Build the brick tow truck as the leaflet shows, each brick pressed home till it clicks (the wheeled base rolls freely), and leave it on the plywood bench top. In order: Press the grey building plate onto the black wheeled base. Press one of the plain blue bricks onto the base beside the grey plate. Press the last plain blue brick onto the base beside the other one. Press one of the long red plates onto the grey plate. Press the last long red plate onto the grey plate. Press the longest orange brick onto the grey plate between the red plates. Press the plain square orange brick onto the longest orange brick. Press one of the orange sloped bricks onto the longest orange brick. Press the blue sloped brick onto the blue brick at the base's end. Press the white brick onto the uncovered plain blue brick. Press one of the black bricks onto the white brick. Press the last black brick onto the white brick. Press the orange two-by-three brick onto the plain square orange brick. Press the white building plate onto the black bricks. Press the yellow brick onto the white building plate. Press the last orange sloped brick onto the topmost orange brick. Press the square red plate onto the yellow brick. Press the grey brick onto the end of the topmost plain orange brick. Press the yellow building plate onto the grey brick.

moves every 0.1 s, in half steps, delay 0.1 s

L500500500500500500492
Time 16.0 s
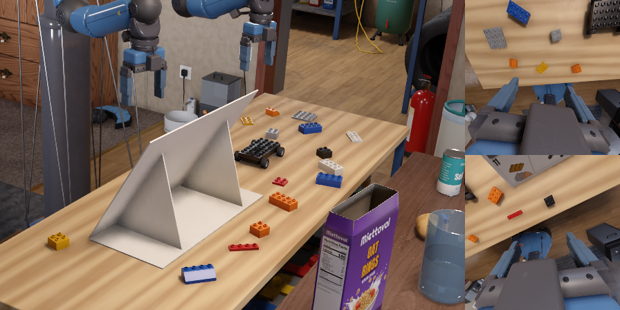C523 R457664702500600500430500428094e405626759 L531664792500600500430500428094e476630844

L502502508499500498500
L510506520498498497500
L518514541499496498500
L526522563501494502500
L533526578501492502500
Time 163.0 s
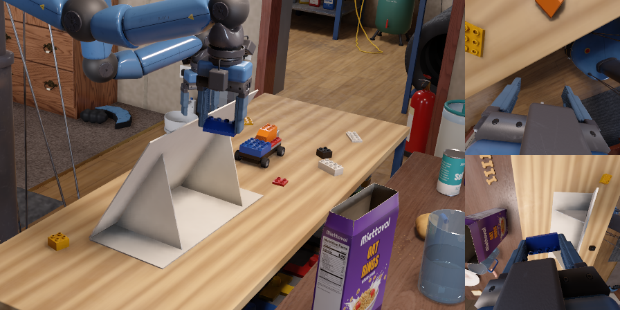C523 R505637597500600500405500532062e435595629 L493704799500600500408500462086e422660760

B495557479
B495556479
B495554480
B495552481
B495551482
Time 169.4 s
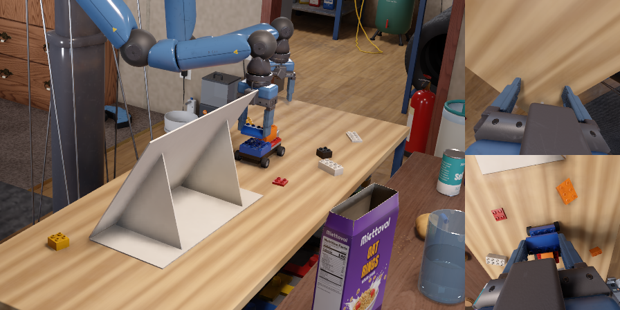C523 R528686717500600500412500548062e450638731 L550704840500600500402500481086e475660818

R501520502
R500522500
R500520500
R499518498
R500514500
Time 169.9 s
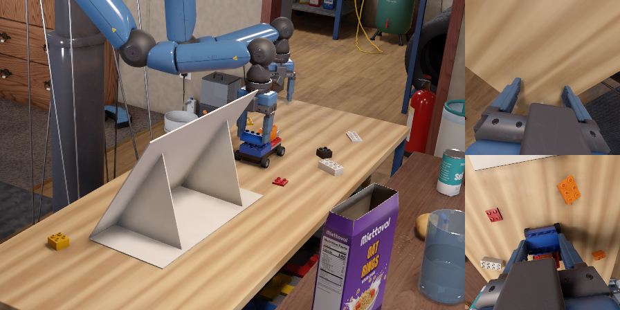C523 R528691718500600500412500548062e450638731 L550704840500600500402500481086e475660818

R498510501
R498508501
hold
R502506499
R499512498
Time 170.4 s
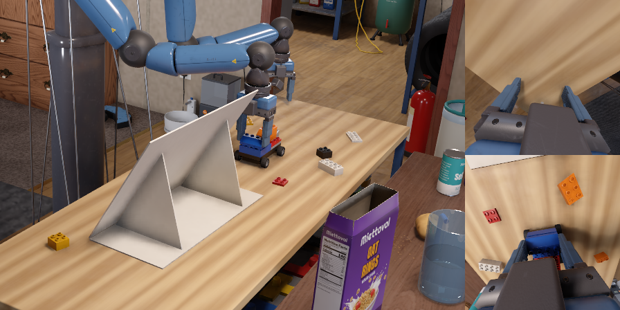C523 R529693718500600500412501548062e450639731 L550704840500600500402500481086e475660818

R497520499501500502500
R496526498
R495530499
hold
hold
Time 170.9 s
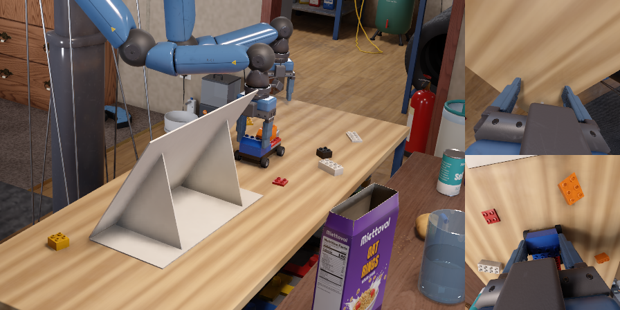C523 R529694718501600500412501548063e450638731 L550704840500600500402500481086e475660818

R497516499
R497508499
R497506499
hold
hold
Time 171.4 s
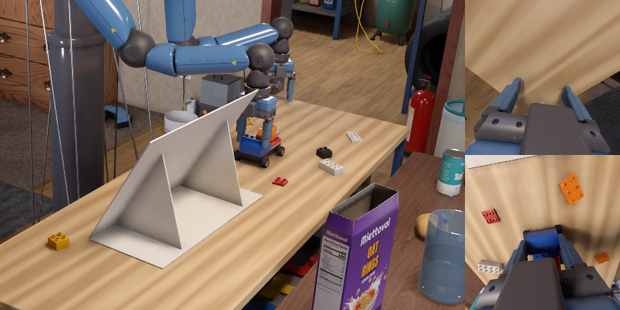C523 R528694718501600500412500548062e450639731 L550704840500600500402500481086e475660818

R497502499498500501510
R499500498498500501507
R500500500
hold
hold
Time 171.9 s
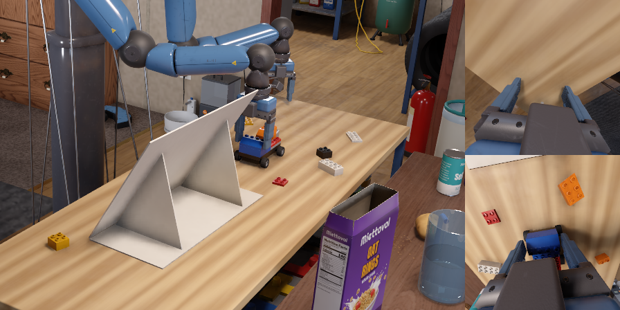C523 R528694718500600500412500548072e449639731 L551704840500600500402500481086e475660818

R498496501 L499500498
R498484501 L504498484500504500500
R499468498 L508496463500510500500
R495442496 L516492437500516500500
R486424492 L520492413500522500500
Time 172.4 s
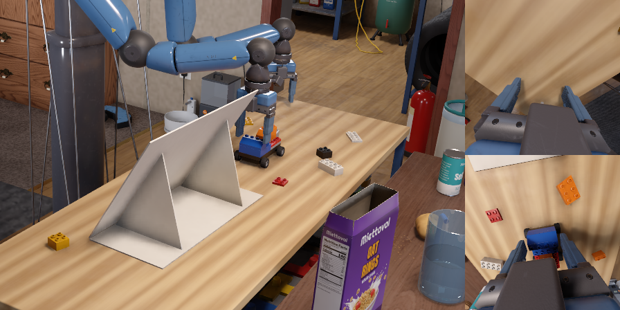C523 R528689718500600499412501548069e450639731 L552704834500600500401500486086e475660817

R461432482501498497500 L525490401500526500500
R438452470499498494484 L524490397500526500500
R421484461499500494500 L526488396499526498500
R413510456499500494500 L526488396497528499500
R411526458497498495500 L524488397498526501500
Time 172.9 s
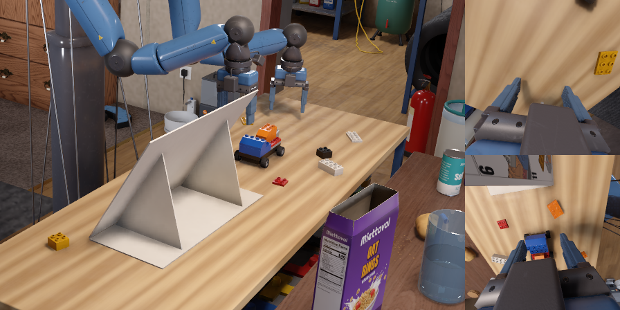C523 R514677711505600499412505548061e440645730 L559701807500600501401500511086e480660815

R411528458 L526488396498526501500
R414528458 L526490396499528498500
R414530458498500501500 L527490397499526498500
R413532459 L527488397498526501500
R413534459500500504500 L526488396498526501500
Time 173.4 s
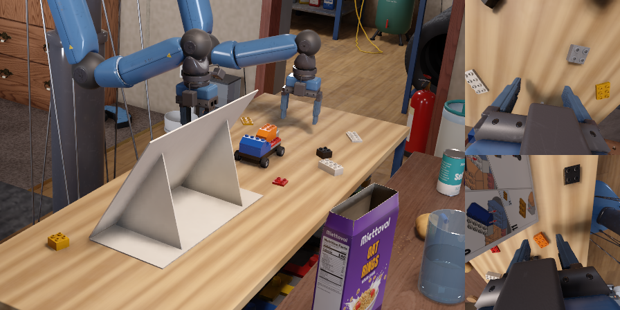C523 R490684699507600497412508547053e419655730 L566698778500600501406500535086e492657808

R423546465502500508500 L524490397499526498500
R436558471503500510500 L524490397499528498500
R457564479502500508500 L527488397498528501500
R478560490501500506500 L527488397498526501500
R489546497 L527488397499526498500
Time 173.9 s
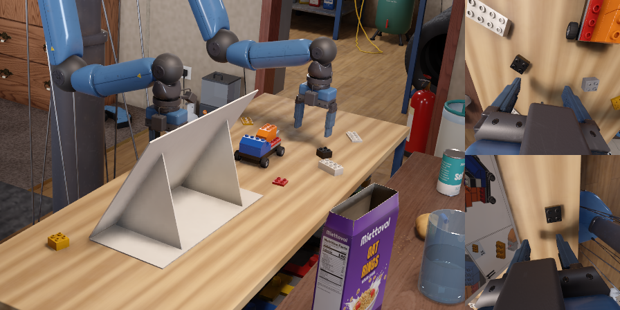C523 R473699691501600499412501547053e406659732 L573695749499600500419499558086e505650794

R497528499 L525488398499526498500
R500512500 L524488397498526501500
L524490399498526501500
L523498414499522498500
L518508433499516498500
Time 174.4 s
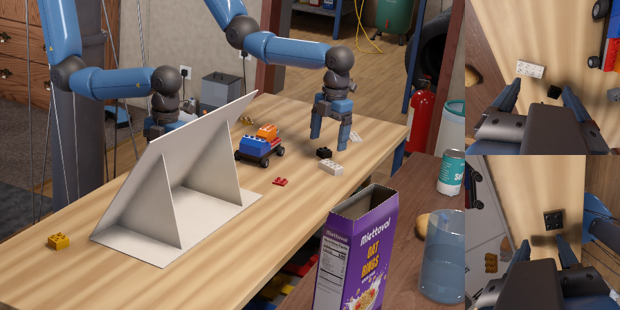C523 R472704691500600500411500547053e405659733 L580693721499600500435499576086e518634775

L510518462499510498500
L504522488
L500516500
hold
hold
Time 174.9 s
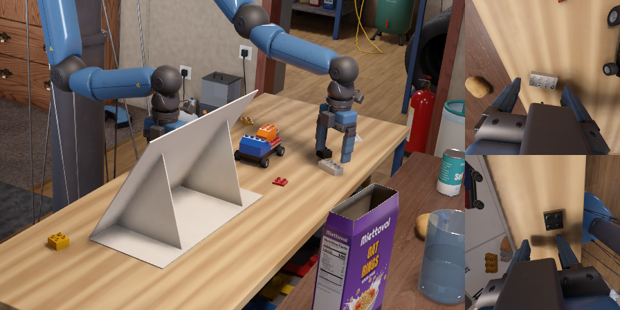C523 R472704691500600499411500547053e405659733 L581697714500600500440500580086e523624767

hold
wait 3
L500498500
hold
hold
hold
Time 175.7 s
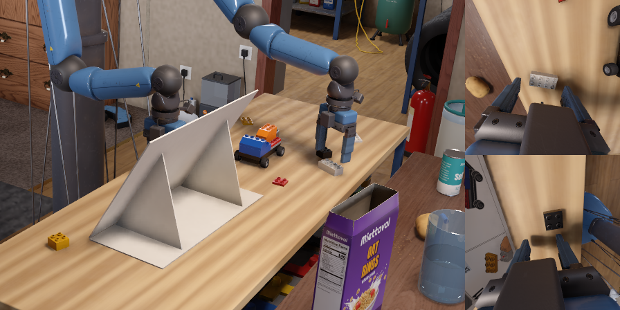C523 R472704691500600500411500547053e405659733 L581697714500600500440500580086e523624767

R500492500 L499514503
R500484500 L501526506
R500482500 L501526506
R500484500 L502520503500498500460
L501514502500498500460
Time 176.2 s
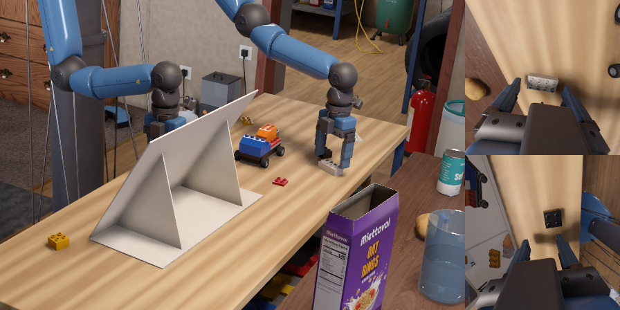C523 R472701691500600499411500547053e405659733 L581702715500600500440500580086e524623767

L500506500500500500460
R498500501
L500500500500500500460
L500500500500500500460
L500500500500500500490
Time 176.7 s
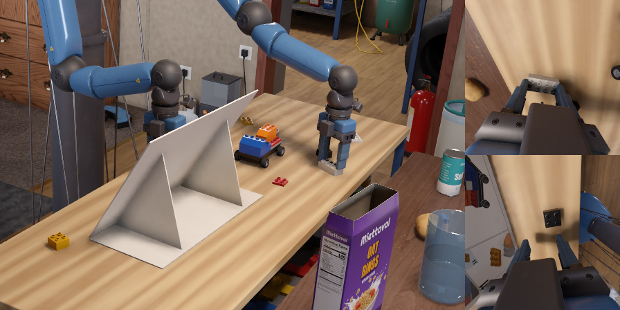C523 R472701691500600500411500547053e406659733 L582703715500600500440500580057e525622766

L500500500500500500490
L500500500500500500490
hold
hold
R500498500
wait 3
L498488501
L496476500
L477466500500494500500
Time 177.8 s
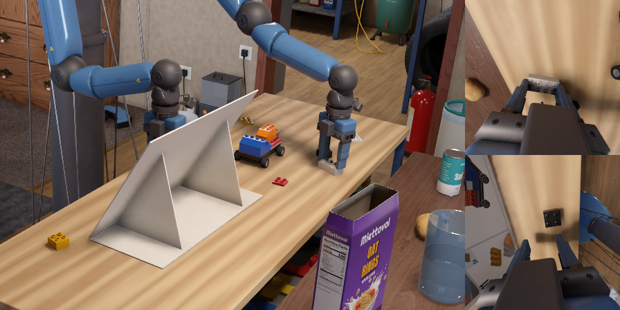C523 R472701691500600500411500547053e406659733 L582702715500600500440500580057e524622767

L456462501500490500500
L435476504500486500500
L424494506500482500500
L429504503501484502500
L445504502501486502500
